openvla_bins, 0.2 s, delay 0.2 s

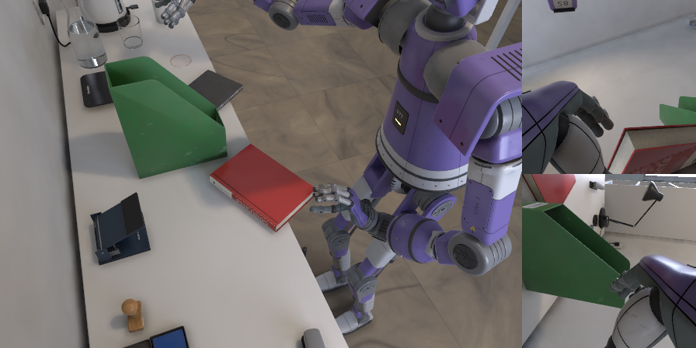R -255 -427 1105, -76 63 15, 42 66 -62, 96, tips 15 -12 123, 21 106 124, 4 106 125, -12 107 122. L 144 67 1073, -100 0 -1, -1 64 77, 61, tips 15 -9 125, 21 -85 126, 4 -84 126, -12 -85 121. Camera 1784, 1 -64 -77

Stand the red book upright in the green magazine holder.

128 128 128 128 128 128 255 128 128 128 128 128 128 128 128 128 128 128 128 107 128 127 128 130 130 121 128 125 128 128 132 128 128 133 128 128 131 128
